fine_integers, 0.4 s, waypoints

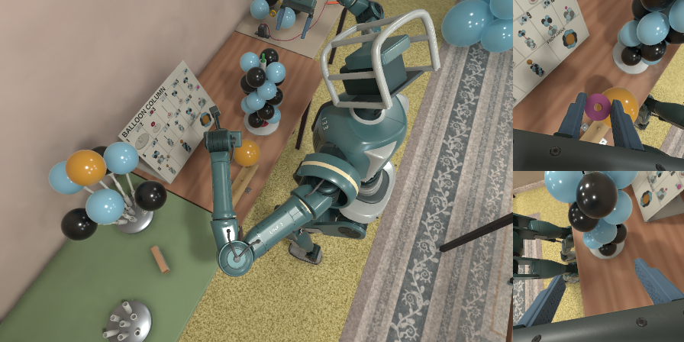R 393 -308 343, 0 60 -80, 100 -1 -1, 91. L 404 170 269, 28 -53 -80, -89 -47 0, 32. Base. Camera 54 639 1144, 21 -41 -89, -89 -46 0
39318,-30777,34251,-18580,-18352,-6134,9122,40389,16989,26898,23124,-13946,7720,3213,0,0,0

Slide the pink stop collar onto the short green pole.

39358,-30770,34245,-18598,-18369,-6101,9123,43618,6251,36798,24479,-12344,8116,2959,-7,2,4
